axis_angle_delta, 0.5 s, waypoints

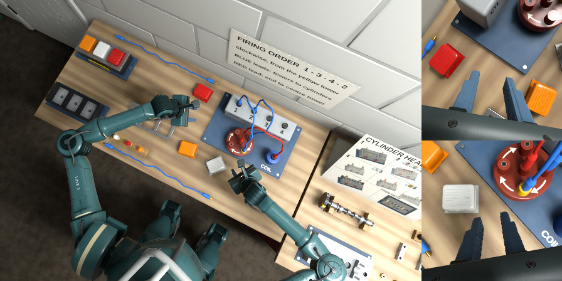R 462 -66 115, 32 37 -87, 86 -50 10, 25. L 574 186 161, 30 -32 -90, -91 -38 -17, 35. Base. Camera 347 -12 1236, 15 8 -99, 45 -89 -1

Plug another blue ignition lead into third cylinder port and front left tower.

right position: -7.9 3.7 -1.0; rotation: -0.89 0.32 0.34 32.0
left position: -14.3 14.4 -0.5; rotation: 0.83 0.11 -0.54 34.2
base: 0.0 0.0 0.0
